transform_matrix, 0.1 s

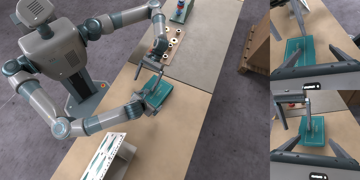R 603 263 964, -20 61 -77, 98 17 -12, 128. L 484 312 935, 19 -63 -76, -97 -24 -4, 127. Base. Camera 887 -33 1855, -39 26 -88, 62 78 -4
right matrix: -0.054 0.978 -0.203 0.603 0.774 0.169 0.610 0.263 0.631 -0.124 -0.766 0.964; gripper: 0.128
left matrix: 0.150 -0.971 0.186 0.484 -0.742 -0.235 -0.627 0.312 0.653 -0.044 -0.756 0.935; gripper: 0.127
base: 0.000 0.000 0.000

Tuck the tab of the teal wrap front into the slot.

right matrix: -0.068 0.959 -0.275 0.598 0.773 0.225 0.593 0.295 0.631 -0.172 -0.757 0.964
left matrix: 0.174 -0.971 0.161 0.484 -0.743 -0.237 -0.626 0.312 0.646 -0.011 -0.763 0.929; gripper: 0.128
